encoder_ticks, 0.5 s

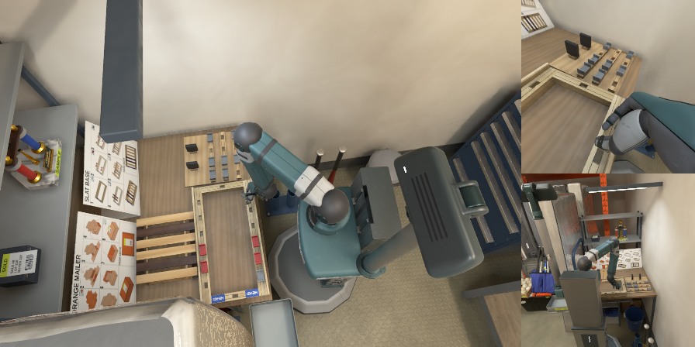R joints 42 71 127 -44 56, 349 -211 92, 37 34 -87, 5 -94 -34, 6, tips 15 32 125, 16 61 126, 6 44 74. Torso joints 895. Base. Camera 265 345 1640, 1 -41 -91, -100 5 -3
2526,2852,3496,1548,2683,6,15,32,125,16,61,126,6,44,74,895,0,0,2048

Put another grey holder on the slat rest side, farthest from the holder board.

2642,2848,3352,1638,2561,6,15,32,124,16,61,126,6,44,74,895,0,0,2048
